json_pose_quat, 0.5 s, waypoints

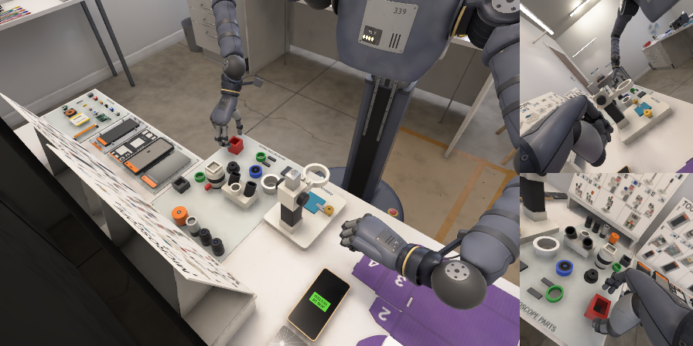R 401 -324 59, -1 17 -98, 100 4 0, 54, tips 15 12 125, 24 81 126, 6 81 125, -10 40 66, -21 39 60. L 571 167 147, -11 -49 -87, 18 85 -50, 0, tips 21 -44 80, 18 -47 124, 6 -44 74, -10 -40 66, -22 -39 60. Base. Camera 942 232 754, -50 -42 -75, -59 80 -5
{"right": {"position": [0.401, -0.324, 0.059], "rotation": [0.063, -0.691, -0.718, -0.060], "gripper": 0.054, "thumb": [0.015, 0.012, 0.125], "index": [0.024, 0.081, 0.126], "middle": [0.006, 0.081, 0.125], "ring": [-0.010, 0.040, 0.066], "little": [-0.021, 0.039, 0.060]}, "left": {"position": [0.571, 0.167, 0.147], "rotation": [0.029, -0.102, -0.960, 0.258], "gripper": 0.000, "thumb": [0.021, -0.044, 0.080], "index": [0.018, -0.047, 0.124], "middle": [0.006, -0.044, 0.074], "ring": [-0.010, -0.040, 0.066], "little": [-0.022, -0.039, 0.060]}, "base": [0.000, 0.000, 0.000]}

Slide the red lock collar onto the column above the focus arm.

{"right": {"position": [0.401, -0.323, 0.036], "gripper": 0.036, "thumb": [0.015, 0.021, 0.125], "index": [0.024, 0.070, 0.126], "middle": [0.006, 0.071, 0.125]}, "left": {"thumb": [0.022, -0.045, 0.081], "index": [0.017, -0.048, 0.125], "middle": [0.006, -0.043, 0.074]}}
